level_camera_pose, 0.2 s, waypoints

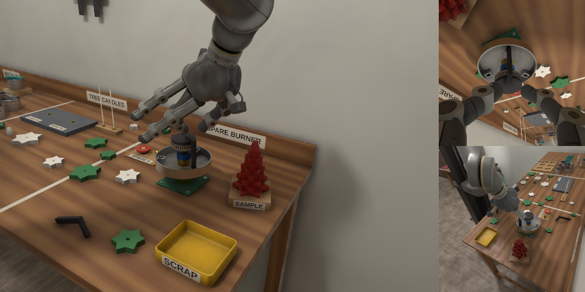R -42 259 641, -29 89 34, -85 -7 -53, 23, tips 0 -24 176, 30 124 157, 0 22 178, -30 124 157. Camera 1239, 2 43 90, 100 -5 0
R490565410471589534415493447023t500500500i500500500m500500500r500500500

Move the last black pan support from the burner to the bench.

R489566410471590534416493447024
